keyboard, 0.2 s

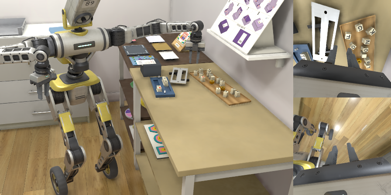R -473 689 1419, -11 99 7, -49 0 -87, 30. L 287 687 1894, -1 100 0, 99 1 -14, 30. Base. Camera 792, 0 44 90, 100 -1 0

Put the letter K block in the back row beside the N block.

L> d4 f2 w2 q8
